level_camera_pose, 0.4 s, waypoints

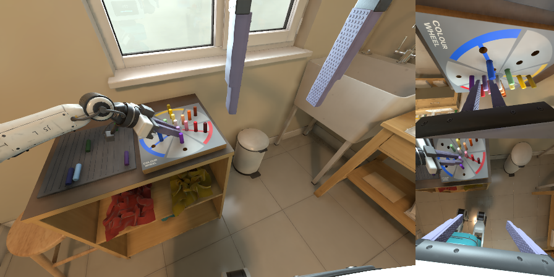R 105 127 210, 0 100 0, 99 0 15, 128. L -126 393 431, 56 71 43, -61 0 79, 24. Base. Camera 451, 0 71 70, 100 0 0
R526532303500600500599500515128 L469598358556571543439500579024 B500500500

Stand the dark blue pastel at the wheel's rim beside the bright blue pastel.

L468597357556571543439500579024
